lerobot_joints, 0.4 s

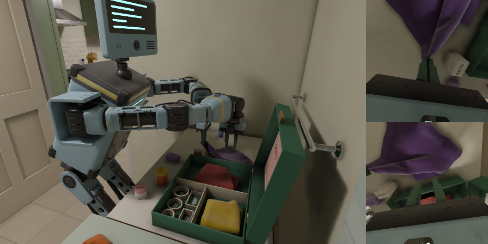R joints 118 -9 -92 41 -88 88 -24, 609 51 917, 0 1 -100, 96 -27 0, 28. L joints 118 38 -98 110 -92 83 59, 469 152 879, 0 0 -100, -23 -97 0, 3. Torso joints 397. Base. Camera 549 -884 1389, -17 92 -36, 98 18 0
{"right_j1.pos": 118.1, "right_j2.pos": -9.3, "right_j3.pos": -92.1, "right_j4.pos": 41.1, "right_j5.pos": -87.8, "right_j6.pos": 88.5, "right_j7.pos": -23.9, "right_grip.pos": 26, "left_j1.pos": 118.3, "left_j2.pos": 37.7, "left_j3.pos": -98.0, "left_j4.pos": 110.0, "left_j5.pos": -92.4, "left_j6.pos": 82.8, "left_j7.pos": 58.8, "left_grip.pos": 3, "t1.pos": 396.5, "forward.pos": 0.0, "left.pos": 0.0, "turn_left.pos": 0.0}

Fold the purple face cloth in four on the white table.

{"right_j1.pos": 117.0, "right_j2.pos": -5.9, "right_j3.pos": -92.8, "right_j4.pos": 48.9, "right_j5.pos": -88.5, "right_j6.pos": 87.0, "right_j7.pos": -21.1, "right_grip.pos": 26, "left_j1.pos": 117.9, "left_j2.pos": 38.5, "left_j3.pos": -97.3, "left_j4.pos": 111.0, "left_j5.pos": -92.6, "left_j6.pos": 83.0, "left_j7.pos": 72.6, "left_grip.pos": 5, "t1.pos": 396.6, "forward.pos": -0.1, "left.pos": 0.0, "turn_left.pos": 0.0}
